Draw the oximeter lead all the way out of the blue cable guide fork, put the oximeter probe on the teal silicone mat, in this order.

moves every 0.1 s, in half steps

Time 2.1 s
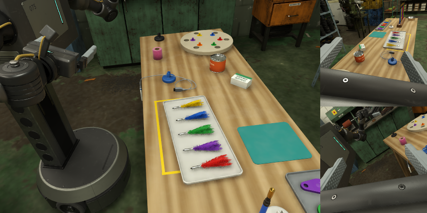C539 R440564402515507599594529484110e368587321 L487565543550507413417533455110e414607617

R500500500500500500460
R506512507498502500460
R516532517494506499460
R528558532490512500460
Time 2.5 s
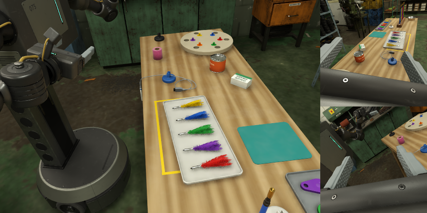C539 R442568404517509598594528481075e368587321 L487565543550507413417533455110e414607617

R539580544486516501460
R545594551484520500470
R548598552484520500500
R544600555484520500500
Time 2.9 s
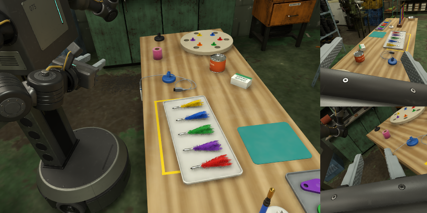C539 R450585414528519594591526467040e373592323 L487565543550507414417533455110e414607617

R541600558484520500500
R537598559484520500500
R533600562482522500500
R528600565482522500500
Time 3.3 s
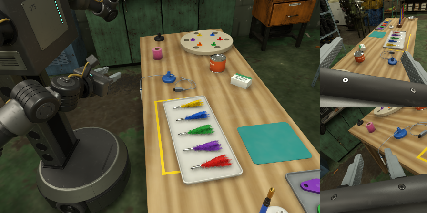C539 R457603425540528587586522453040e381604329 L487565543550507414417533455110e414607617

R523598569480522501500
R517596570480522501500
R509594572480524501500
R501592574482524500500
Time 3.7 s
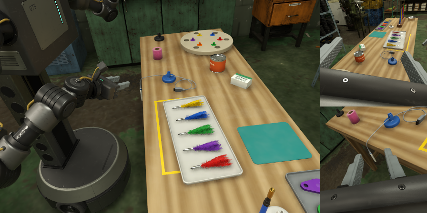C539 R460622438552539576578515439040e387619341 L487565543550507414417533455110e414607617

R495590575480524501500
R490590578480522501500
R488586579482522500500
R486584577484522500500
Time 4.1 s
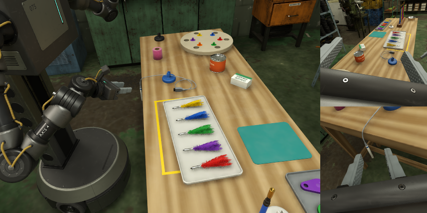C539 R459638453562547563569507428040e386637361 L487565543550507414417533455110e414607617

R485580576484520500500
R487570565484518502500
R489554550488514501500
R492534529492510500500
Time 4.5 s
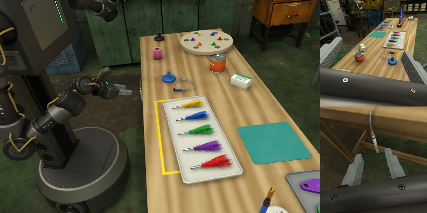C539 R456650465567552552561501421040e365652395 L487565543550507413417533455110e414607617

Re443506581
hold
hold
hold
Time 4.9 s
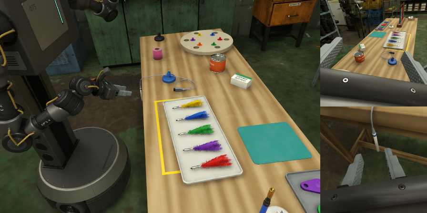C539 R456651465568553551560500420040e358653405 L487565543550507413417533455110e414607617

R514506509
R527512518
R541516523
R543516525
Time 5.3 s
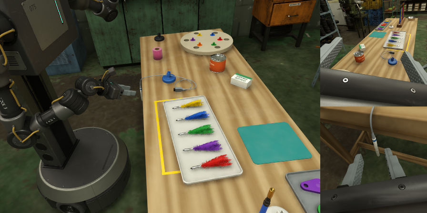C539 R461654468568553551560500420040e360653410 L487565543550507413417533455110e414607617

R543518525
R541518525e533500517
R538514522e540500495
R533512517e542500480
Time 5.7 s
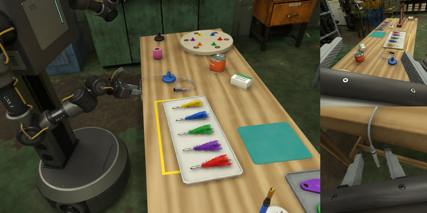C539 R469657473568553551560500420040e366653413 L487565543550507414417533455110e414607617

R519508510e527500485
Re513500493
hold
R500498500500500500460
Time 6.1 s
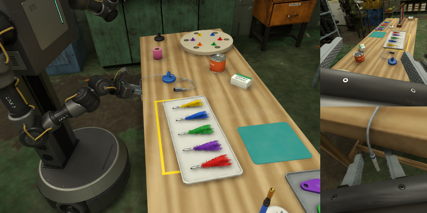C539 R471657474568553551560500420040e370654411 L487565543550507413417533455110e414607617

hold
hold
hold
hold
